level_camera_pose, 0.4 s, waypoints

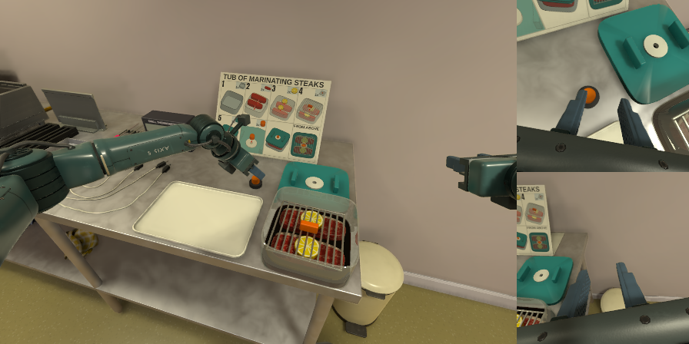R 364 239 337, 18 42 89, 98 -18 -12, 36. L -10 412 536, 49 79 37, 61 -1 -79, 42. Base. Head 14 38. Camera 1328, 0 61 79, 100 0 0
R591560334518542589598482488036 L497603384549579537561499421042 B500500500 E500500

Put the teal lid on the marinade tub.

R578583359519568571597497477036 L495607388551579534556499417042
